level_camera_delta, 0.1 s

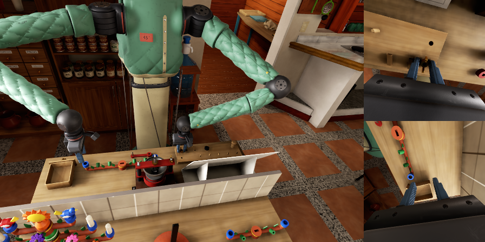R -382 763 609, 0 100 0, 20 0 -98, 43. L 77 939 833, 0 100 0, -98 0 -18, 26. Base. Camera 975, 6 65 76, 100 -9 0

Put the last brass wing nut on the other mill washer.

R500500500 L500500500500500500482 B500500500
